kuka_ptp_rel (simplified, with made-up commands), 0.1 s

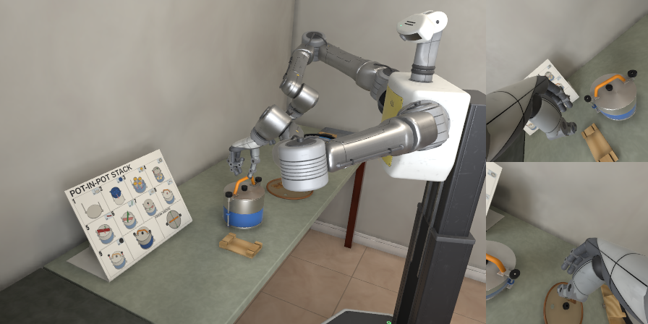R joints 94 67 -96 133 -119 90 -54, 480 -246 271, 1 0 -100, 79 -62 1, 31, tips 15 27 134, 26 74 136, 7 74 135, -11 44 71. L joints 70 55 -77 131 43 -69 72, 572 68 271, 0 -1 -100, -89 45 0, 31, tips 15 -27 134, 26 -74 135, 7 -75 135, -11 -44 71. Torso joints 796. Base. Camera 439 1290 822, 10 -92 -39, -99 -13 4

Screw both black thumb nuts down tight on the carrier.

END
